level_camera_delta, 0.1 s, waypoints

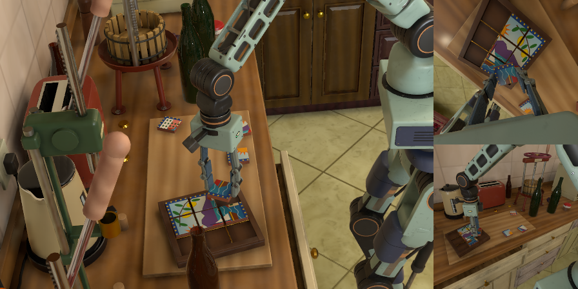R -61 1005 1123, 0 100 0, -91 0 42, 51. Base. Camera 1100, -4 62 78, 100 7 0

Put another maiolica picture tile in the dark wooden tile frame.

R517500459499463500492 B500500500
